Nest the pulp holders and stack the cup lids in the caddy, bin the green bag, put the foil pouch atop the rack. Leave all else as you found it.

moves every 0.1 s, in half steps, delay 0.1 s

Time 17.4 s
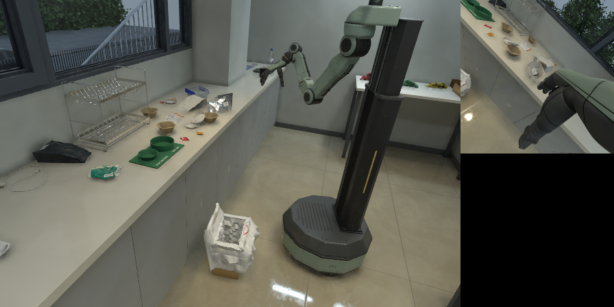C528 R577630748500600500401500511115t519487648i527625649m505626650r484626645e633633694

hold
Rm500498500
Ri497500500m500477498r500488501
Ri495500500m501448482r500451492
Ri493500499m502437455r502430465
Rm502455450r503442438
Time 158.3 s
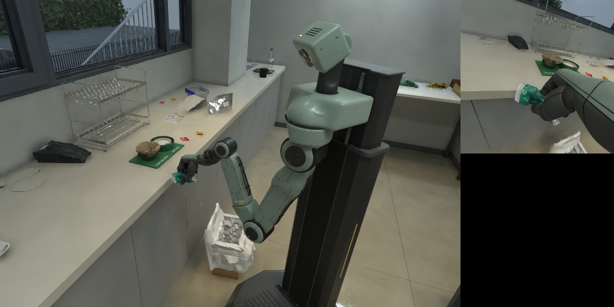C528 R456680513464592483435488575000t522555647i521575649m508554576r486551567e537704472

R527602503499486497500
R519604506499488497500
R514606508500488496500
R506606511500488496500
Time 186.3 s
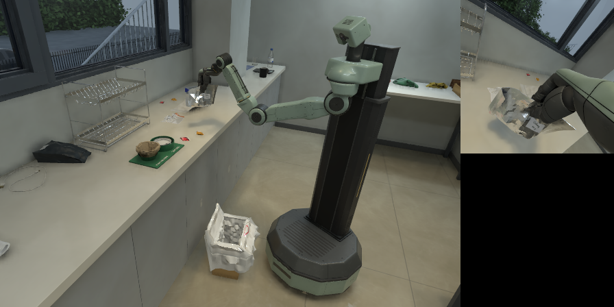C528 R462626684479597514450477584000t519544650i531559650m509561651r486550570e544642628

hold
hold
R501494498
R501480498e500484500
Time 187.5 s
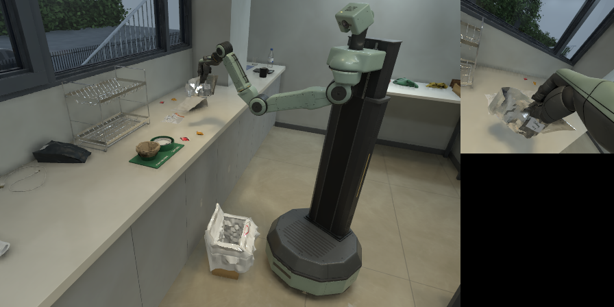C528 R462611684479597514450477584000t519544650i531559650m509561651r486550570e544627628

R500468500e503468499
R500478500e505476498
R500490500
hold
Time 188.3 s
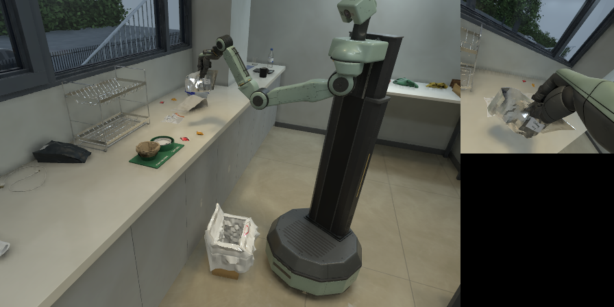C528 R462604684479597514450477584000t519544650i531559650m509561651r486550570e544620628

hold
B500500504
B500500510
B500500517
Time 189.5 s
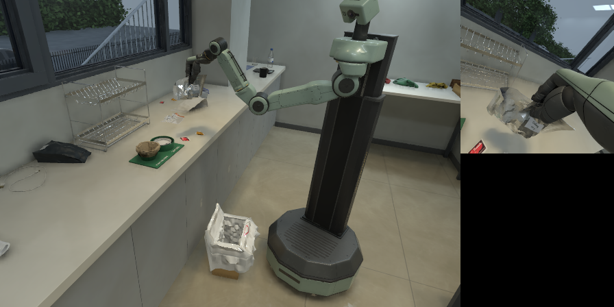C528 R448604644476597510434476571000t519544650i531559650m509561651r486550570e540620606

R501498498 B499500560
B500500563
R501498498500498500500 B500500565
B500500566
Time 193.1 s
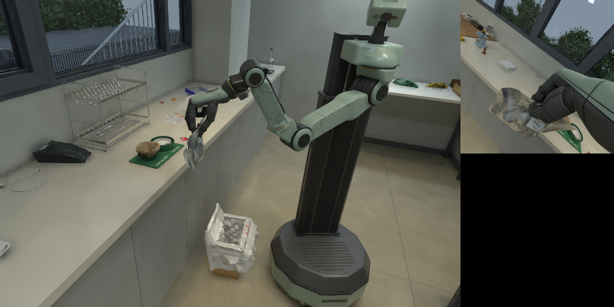C528 R471604478476597492403476509000t519544650i531559650m509561651r486550570e565620511

B539498450
B541498449
R500500500 B544498447
B546497444
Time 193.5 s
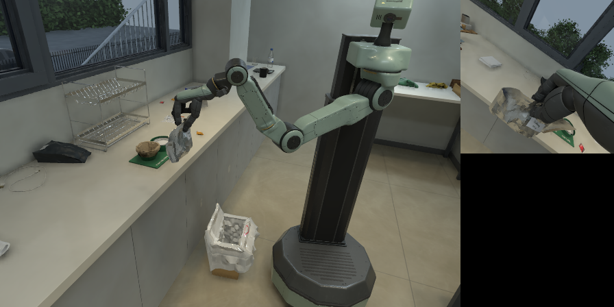C528 R458604489475597496406476523000t519544650i531559650m509561651r486550570e556620507

B547497442
B548497442
B550497440
B552497437
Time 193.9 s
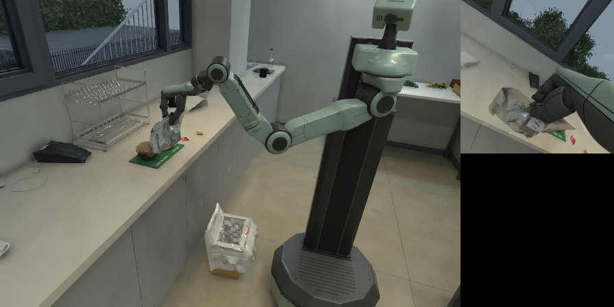C528 R444604504474597500411476540000t519544650i531559650m509561651r486550570e544620504

B553496436
B554496434
R498500504 B555496435
B556496434
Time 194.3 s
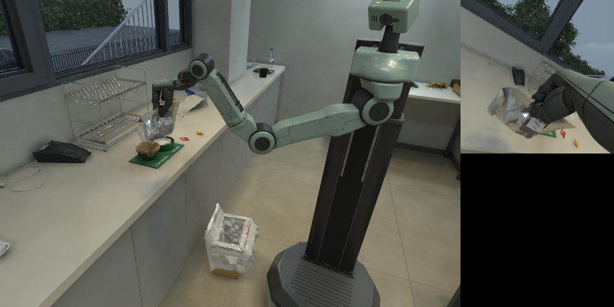C528 R432604523475597506422476557000t519544650i531559650m509561651r486550570e530620504

B557496433
B557496432
B557496431
B557496431
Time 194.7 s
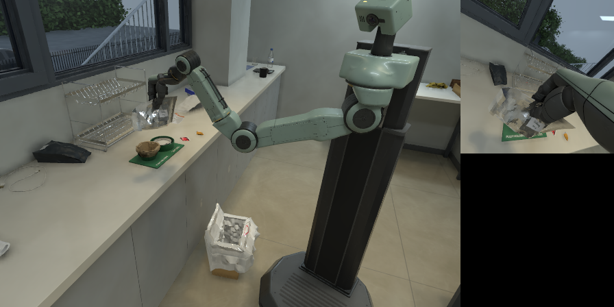C528 R424604545477597511436476573000t519544650i531559650m509561651r486550570e515620505

B558496431
B558496431
B557496432
B556496432
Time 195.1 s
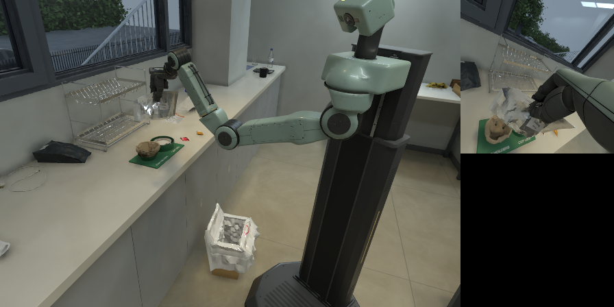C528 R421604570480597516453476585000t519544650i531559650m509561651r486550570e501620511

B555496433
B555496434
B554496436
B553496437
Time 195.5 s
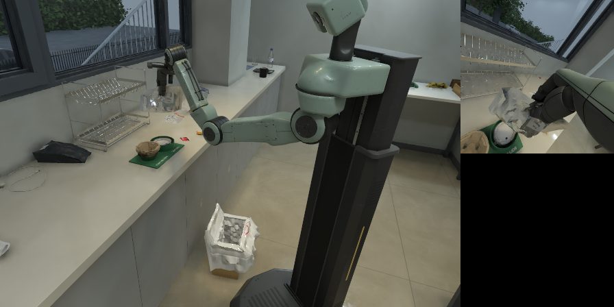C528 R423604594483597520472476593000t519544650i531559650m509561651r486550570e488620519

B551496439
B550496440
B549496443
B547497446
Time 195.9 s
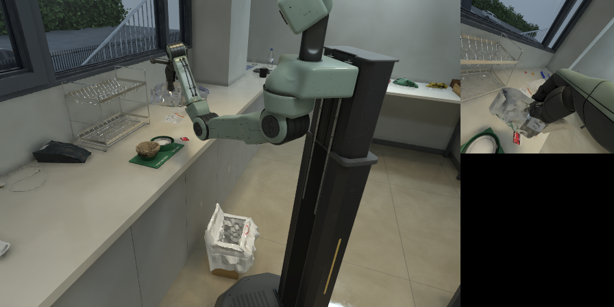C528 R430604615488597523492476597000t519544650i531559650m509561651r486550570e479620528

B545497449
B543497450
R503498499 B542497453
B539498457
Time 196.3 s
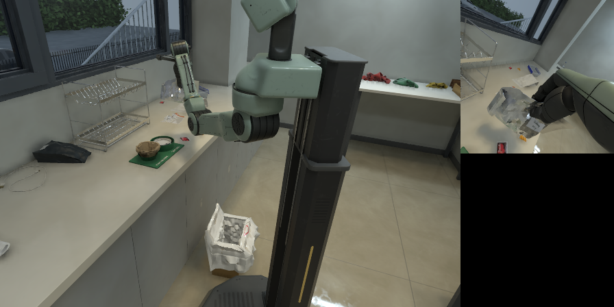C528 R439604633492597524509476597000t519544650i531559650m509561651r486550570e472620539

R498500499 B536498461
B534498463
B532498466
B529499470
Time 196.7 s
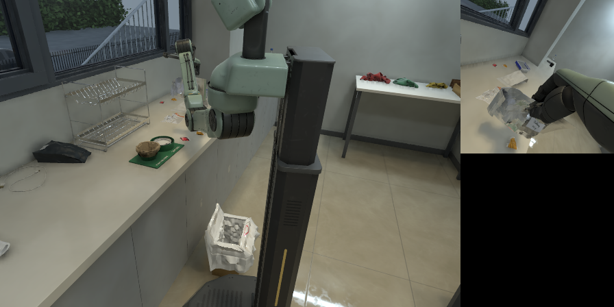C528 R449604645496597525523476594000t519544650i531559650m509561651r486550570e468620548

R498498499 B527499474
B524499476
R501498498 B521499479
B518499482
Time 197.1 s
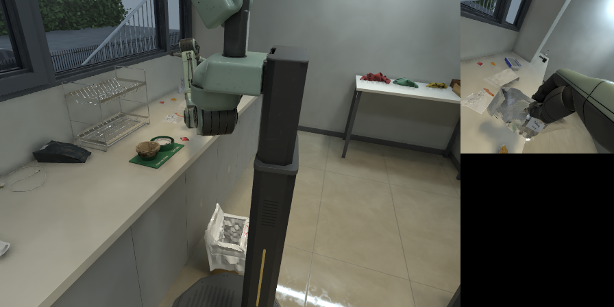C528 R457604655499597526533476591000t519544650i531559650m509561651r486550570e465620556

R501498498 B516500484
B513500488
B509500490
B506500492
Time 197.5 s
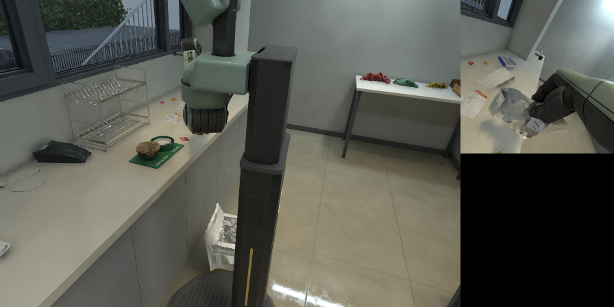C528 R460604658500597526538476590000t519544650i531559650m509561651r486550570e463620558

B504500494
hold
R498500499
hold
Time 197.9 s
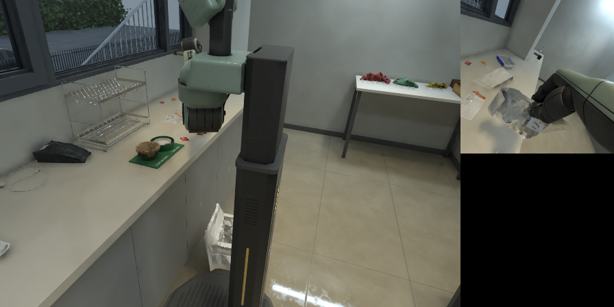C528 R461604659500597526539476589000t519544650i531559650m509561651r486550570e463620559

hold
B500500500
hold
hold
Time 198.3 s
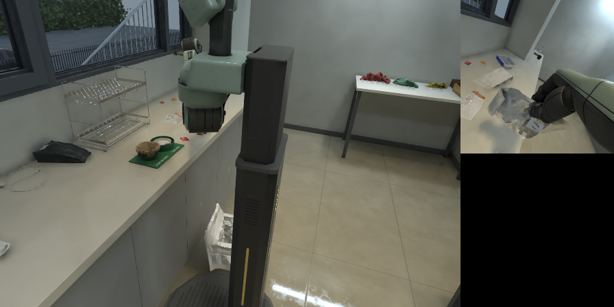C528 R461604659500597526539476589000t519544650i531559650m509561651r486550570e463620559

R473484492502490501500
R443468485502478501500
R421456480504470502500
R411452478505466504500
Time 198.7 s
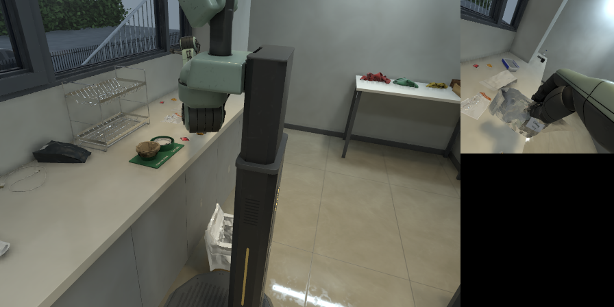C528 R455600657498596526531476592000t519544650i531559650m509561651r486550570e461619559

R409452479503464503500
R409454479503462503500
R407456478505462504500
R405460477505462504500
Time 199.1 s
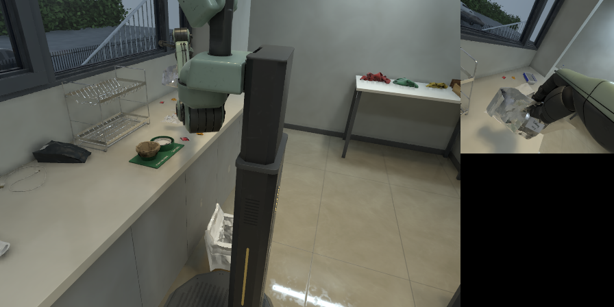C528 R434590653488595527506473596000t519544650i531559650m509561651r486550570e455614560

R407462478505462504500
R406468480503462503500
R406472480503464503500
R406476480505464504500
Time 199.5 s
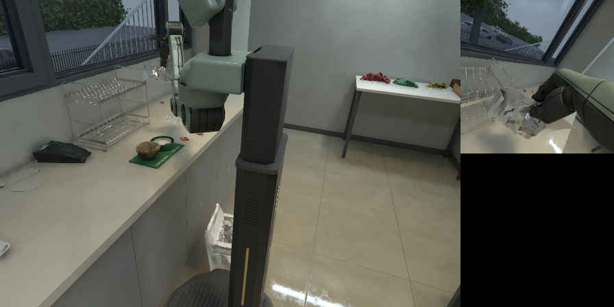C528 R413582647479594525479470593000t519544650i531559650m509561651r486550570e450608560

R404478479505462504500
R409482479505462504500
R408486480504462506500
R408490480504464506500
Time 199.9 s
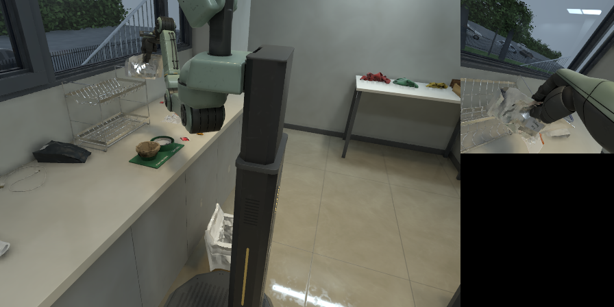C528 R391577642470593521454467582000t519544650i531559650m509561651r486550570e444603559

R412492480503466503500
R418494483503468503500
R438494487503476503500
R458498492503482503500
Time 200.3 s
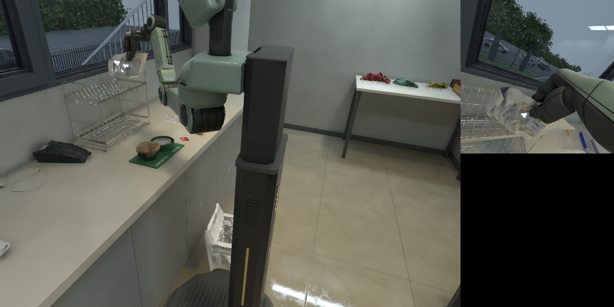C528 R371575637464592514435464567000t519544650i531559650m509561651r486550570e439596558

R476498496501490503500
R487500499501496503500
R495500498
hold
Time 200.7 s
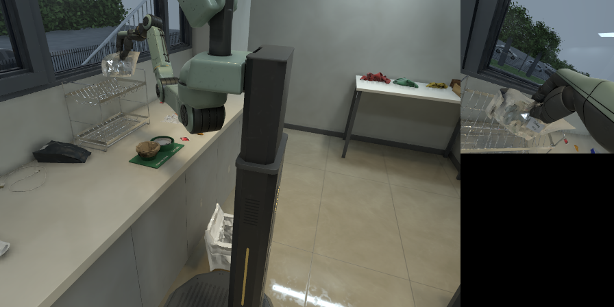C528 R364574636461591512430462560000t519544650i531559650m509561651r486550570e437593558

hold
hold
hold
hold
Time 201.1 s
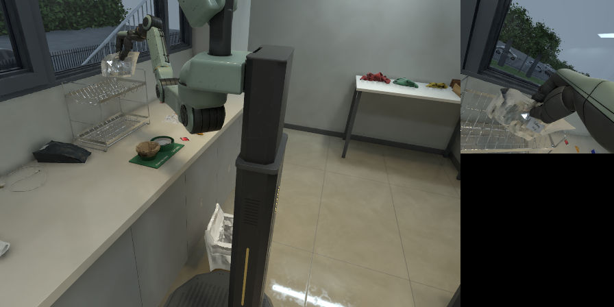C528 R364574636461591512430462560000t519544650i531559650m509561651r486550570e437593558

R498500499
hold
hold
hold
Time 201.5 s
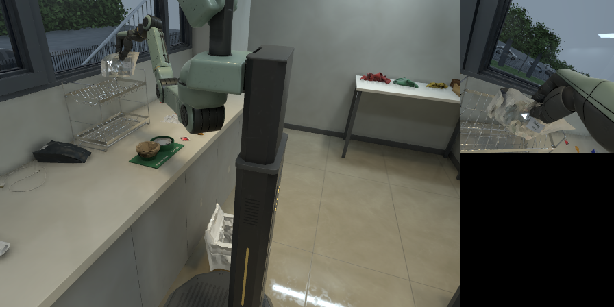C528 R364574636461591512430462560000t519544650i531559650m509561651r486550570e437594558

hold
hold
hold
hold
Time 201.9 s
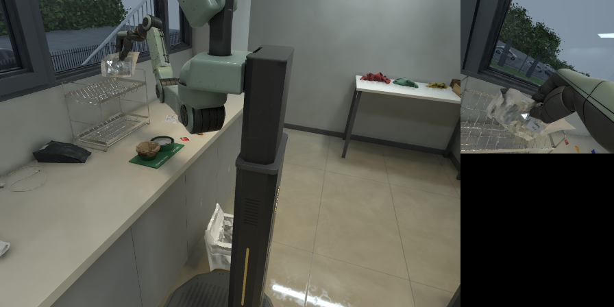C528 R364574636461591512430462560000t519544650i531559650m509561651r486550570e437594558

hold
hold
hold
hold
hold
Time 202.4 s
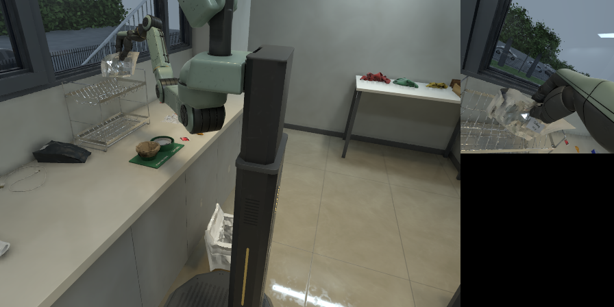C528 R364574636461591512430462560000t519544650i531559650m509561651r486550570e437594558

hold
hold
hold
hold
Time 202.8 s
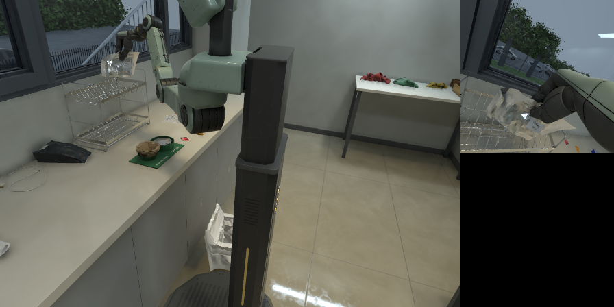C528 R364574636461591512430462560000t519544650i531559650m509561651r486550570e437594558

hold
hold
hold
hold
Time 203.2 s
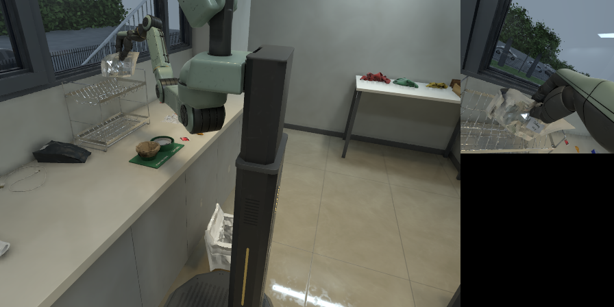C528 R364574636461591512430462560000t519544650i531559650m509561651r486550570e437594558

hold
hold
hold
hold
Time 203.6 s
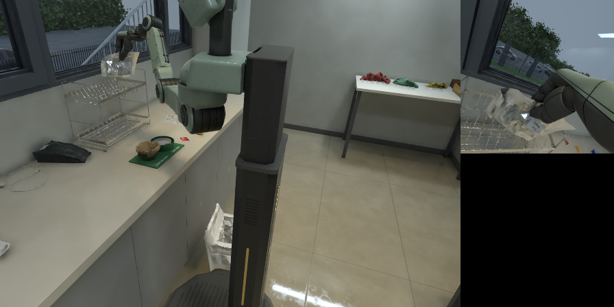C528 R364574636461591512430462560000t519544650i531559650m509561651r486550570e437594558

hold
hold
hold
hold
hold
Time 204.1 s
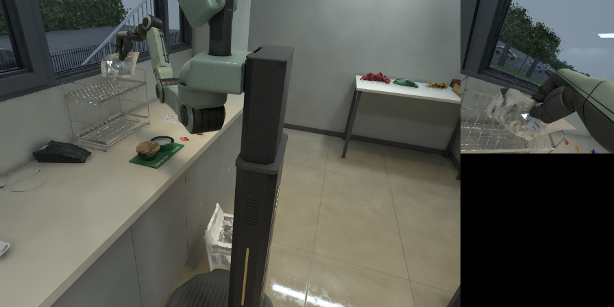C528 R364574636461591512430462560000t519544650i531559650m509561651r486550570e437594558

hold
hold
hold
hold
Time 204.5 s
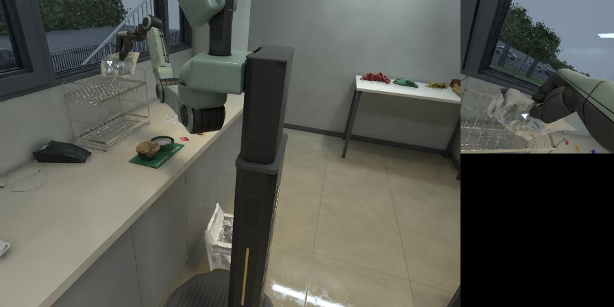C528 R364574636461591512430462560000t519544650i531559650m509560651r486550570e437594558

hold
hold
hold
R470508489498496495500
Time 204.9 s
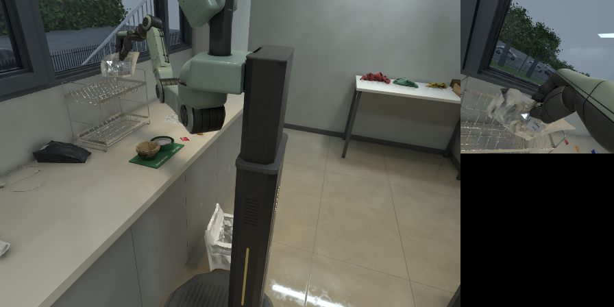C528 R364574636461591512430462560000t519544650i531559650m509561651r486550570e437594558

R439516479497492492500
R414522472496490489500
R405524468497490488500
R413522470499490488500
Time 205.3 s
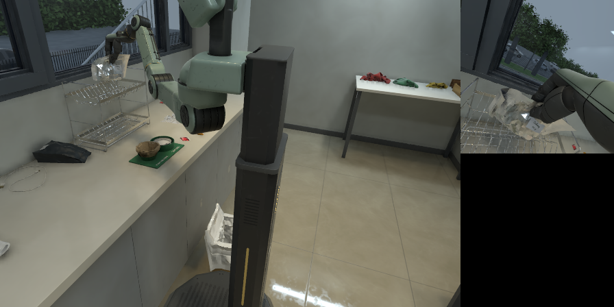C528 R350579631466594507424468556000t519544650i531559650m509561651r486550570e430588555

R426518475498492490500
R438520481499494493500
R460536486500496496500
R479550493
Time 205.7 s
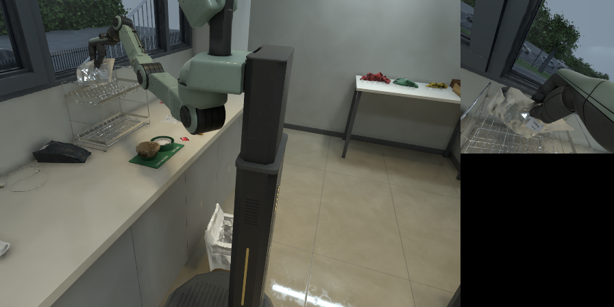C528 R335584625473596504418475552000t519544650i531559650m509561651r486550570e421577550

R494556499500500500500
R500552500
R500548500
R501542498
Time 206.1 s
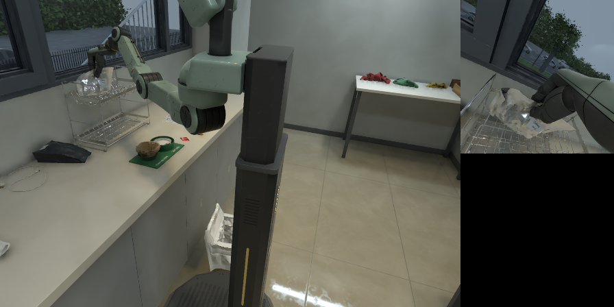C528 R333596625473596504418475552000t519544650i531559650m509561651r486550570e420586549

R501532498
R500522500
R500512500
hold
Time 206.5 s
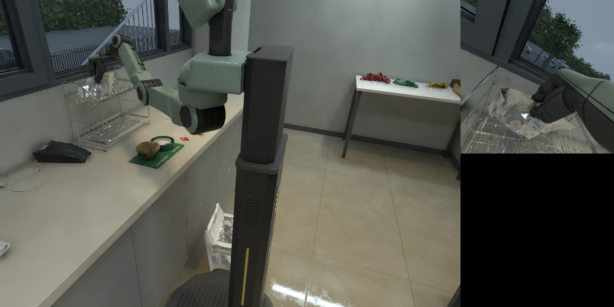C528 R333603625473596504418475552000t519544650i531559650m509561651r486550570e420593548

R500502500
hold
hold
hold
hold
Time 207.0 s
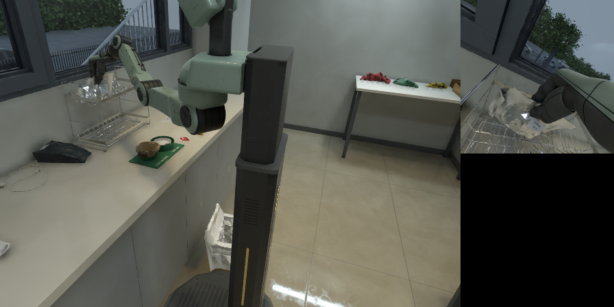C528 R333603625473596504418475552000t519544650i531559650m509561651r486550570e420594548

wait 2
R500498500
Rt500499501i501509503m500507502r500500501
R501496498t500471503i503531506m501536505r500499505
R501496498t500450499i501555501m500557500r500499507
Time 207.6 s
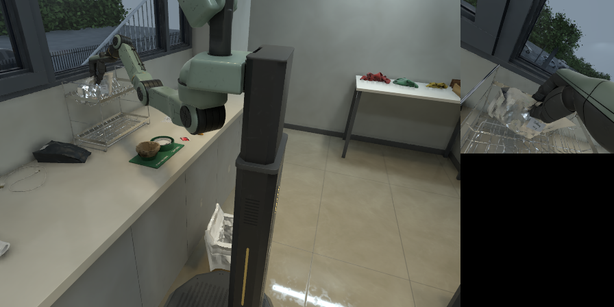C528 R333603625473596504418475552004t519542650i532565652m509565652r486550571e420594548

R500496500t501451496i499552496m499553496r500499507
R500494500t500470495i497532495r500499505
R500478500t500487497i498514496
R500460500i499505499
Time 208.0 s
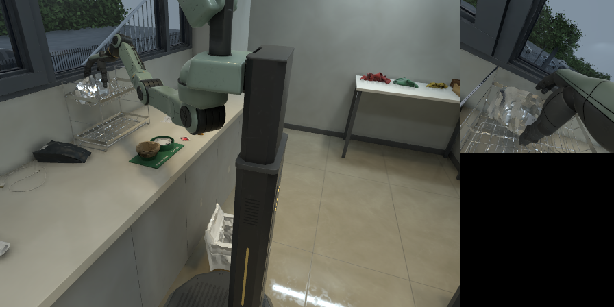C528 R333602625473596503418476552115t519489648i532622650m508624650r486548579e420593548

R501444498
R503438497
R510432487
R521428477
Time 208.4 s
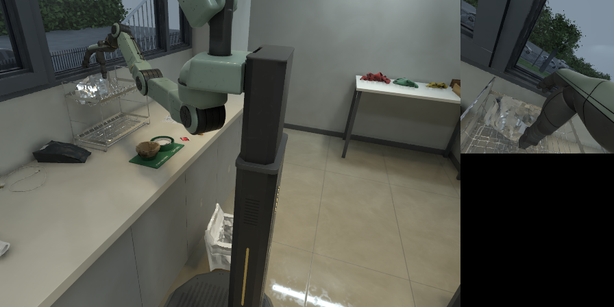C528 R334589624473596503418476552115t519487647i531625649m508626650r486548580e420583549

R531430466
R536438459
R532454464
R524468476
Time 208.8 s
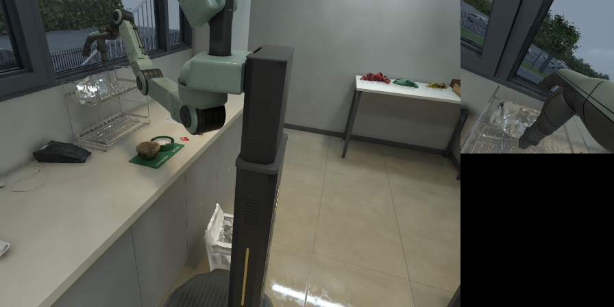C528 R340574617473596504418475552115t519487647i531625649m508626650r486548580e421583549

R515484487
R508492493
hold
hold
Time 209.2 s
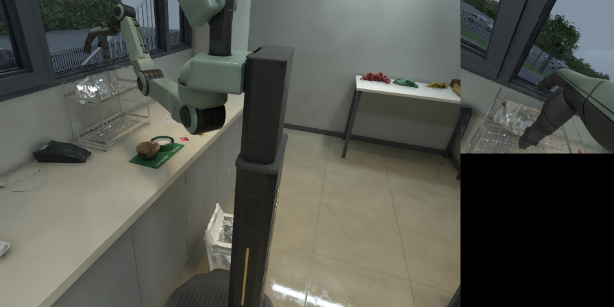C528 R343571614473596504418475552115t519487647i531625649m508626650r486548580e421583549

hold
R530488507502496496500
R561476515504494491500
R583466520505492489500
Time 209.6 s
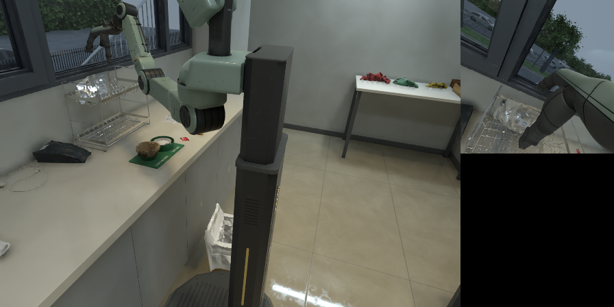C528 R348569615476597504417477550115t519487647i531625649m508626650r486548580e422583550

R593462522506492487500
R597464524506492487500
R598466522504490486500
R598468522505490485500
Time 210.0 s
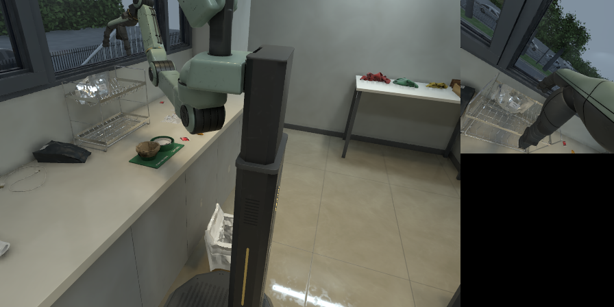C528 R369562621484598508412482543115t519487647i531625649m508626650r486548580e432575555

R599468523507490485500
R599472523507492485500
R599474523507492485500
R599478525505490485500
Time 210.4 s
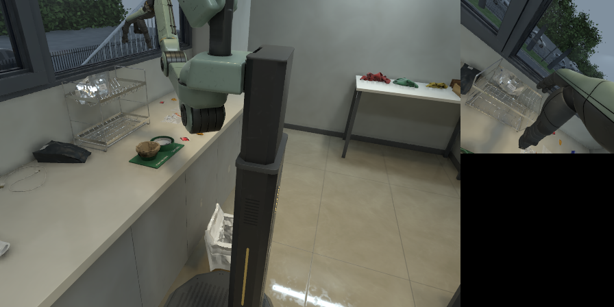C528 R392555626494599512407490536115t519487647i531625649m508626650r486548580e443566559

R599482523505490485500
R601484524507492485500
R603486524507492485500
R603490524507490485500
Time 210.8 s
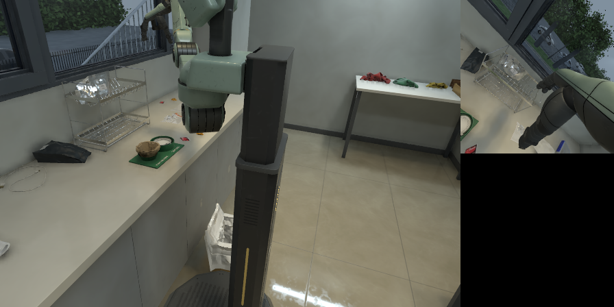C528 R415551632504599516404499529115t519487647i531625649m508626650r486548580e455557561

R602494522507490485500
R602496522507490485500
R601498524507492485500
R595498523507492485500
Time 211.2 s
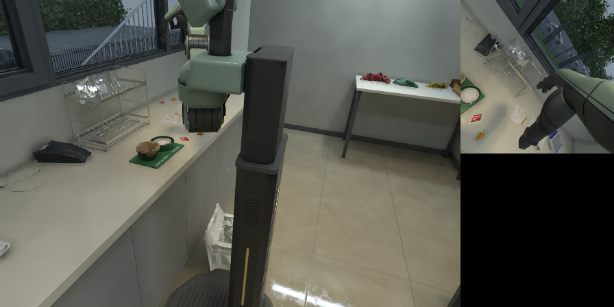C528 R438550638513597522403508521115t519487647i531625649m508626650r486548580e467550561

R586500519506492487500
R568500515505494489500
R548500511503496493500
R528500506
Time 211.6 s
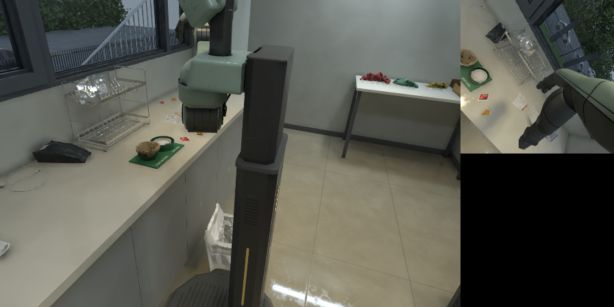C528 R456550643520594526403516516115t519487647i531625649m508626650r486548580e476541558

R512500503502500496500
R504500502
hold
hold
